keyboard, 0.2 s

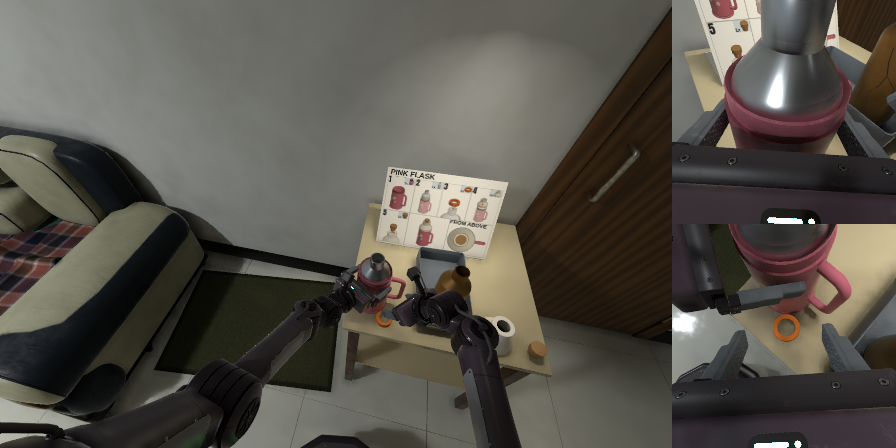R 174 746 361, -30 84 45, 84 1 55, 78. L 114 765 458, 68 31 66, 70 0 -72, 105. Base. Camera 904, 0 74 67, 100 0 0

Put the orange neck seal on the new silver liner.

R> f44 k1 q1 l1 L> x11
